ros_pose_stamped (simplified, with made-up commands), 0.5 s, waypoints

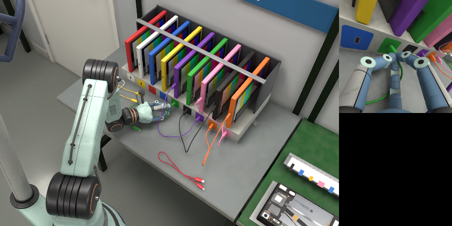R 560 129 41, 87 -45 -18, -45 -89 6, 0, tips 0 -6 146, 7 3 147, -7 3 147. Base. Camera -176 -458 1205, 48 38 -79, 61 -79 -1
pose: {position: {x: 0.5598, y: 0.1285, z: 0.0413}, orientation: {x: 0.752, y: -0.157, z: 0.617, w: 0.171}}
gripper: {position: 0.0000}
thumb: {thumb_x: 0.0000, thumb_y: -0.0063, thumb_z: 0.1456}
index: {index_x: 0.0068, index_y: 0.0031, index_z: 0.1469}
middle: {middle_x: -0.0071, middle_y: 0.0033, middle_z: 0.1471}
base: {forward: 0.0000, left: 0.0000, turn_left: 0.000}

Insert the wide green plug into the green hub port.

pose: {position: {x: 0.5694, y: 0.1287, z: 0.0368}, orientation: {x: 0.756, y: -0.147, z: 0.612, w: 0.180}}
thumb: {thumb_x: 0.0000, thumb_y: -0.0005, thumb_z: 0.1422}
index: {index_x: -0.0049, index_y: -0.0031, index_z: 0.1402}
middle: {middle_x: 0.0052, middle_y: -0.0025, middle_z: 0.1400}
base: {forward: 0.0000, left: -0.0003, turn_left: -0.001}
